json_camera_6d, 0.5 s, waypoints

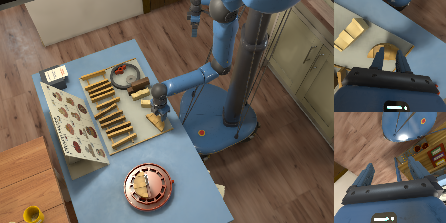R 157 -481 1984, 2 51 86, -7 86 -51, 94. L -33 23 1743, 1 51 86, 66 64 -39, 34. Base. Camera 2355, -2 -51 -86
{"right": {"position": [0.157, -0.481, 1.984], "rotation": [0.997, 0.052, -0.052, -0.071, 0.860, -0.506], "gripper": 0.094}, "left": {"position": [-0.033, 0.023, 1.743], "rotation": [0.752, -0.571, 0.329, 0.659, 0.641, -0.394], "gripper": 0.034}, "base": [0.000, 0.000, 0.000]}

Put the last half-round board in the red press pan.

{"right": {"position": [0.157, -0.481, 1.984], "rotation": [0.997, 0.052, -0.052, -0.071, 0.860, -0.506], "gripper": 0.094}, "left": {"position": [-0.035, 0.014, 1.743], "rotation": [0.754, -0.571, 0.326, 0.657, 0.644, -0.391], "gripper": 0.034}, "base": [0.000, 0.000, 0.000]}
